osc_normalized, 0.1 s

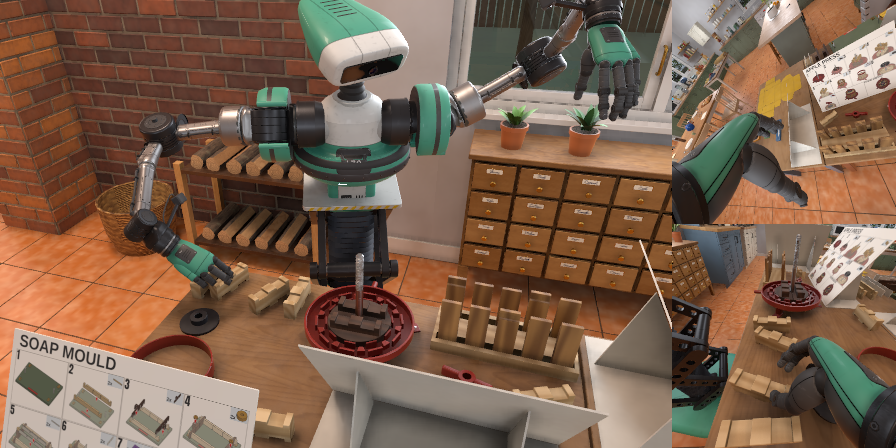R 322 -341 869, -40 33 -86, 62 79 1, 37, tips 15 21 124, 24 72 126, 7 73 125, -10 40 66, -21 40 59. L 413 431 1306, 0 0 -100, -100 0 0, 96, tips 15 12 123, 21 -106 124, 4 -106 125, -13 -107 122, -28 -104 102. Base. Camera 1321 -72 1598, -86 2 -51, 3 100 -2

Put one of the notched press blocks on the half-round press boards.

[-0.007, -0.012, -0.004, 0.000, 0.000, 0.000, 0.23, 0.000, 0.000, 0.000, 0.000, 0.000, 0.000, 0.000, 0.000, 0.000, 0.000, 0.000, 0.000, 0.000, 0.000, 0.000, 0.000, 0.000, 0.000, 0.000, 0.000, 0.000, -1.00, 0.000, 0.000, 0.000, 0.000, 0.000, 0.000, 0.000, 0.000, 0.000, 0.000, 0.000, 0.000, 0.000, 0.000, 0.000, 0.000, 0.000, 0.000]
